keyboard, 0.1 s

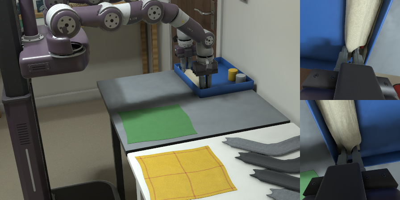R 200 743 1632, 2 100 1, 97 -2 26, 16. L 138 743 1855, 3 100 0, -97 3 -26, 18. Base. Camera 766, -2 43 90, 100 5 0

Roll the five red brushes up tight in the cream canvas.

R> x2 L> a1 x3
